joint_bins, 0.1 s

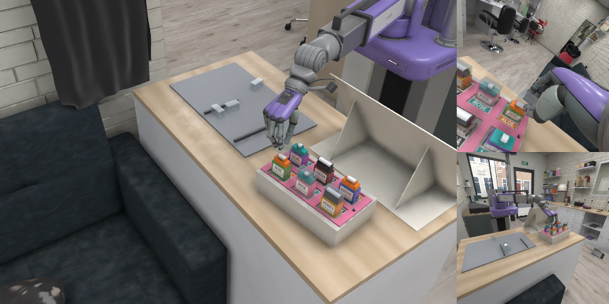R joints -17 93 132 1 -46 11, 767 248 1061, 13 18 -98, 98 14 15, 20, tips 15 30 122, 24 66 123, 7 65 123, -8 28 68, -17 31 59. Torso joints 709. Base. Camera 1454 959 1869, -44 -61 -65, -82 58 1

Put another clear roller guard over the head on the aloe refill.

128 127 127 127 129 129 16 128 128 128 128 128 128 128 128 128 128 128 128 128 128 128 128 128 128 128
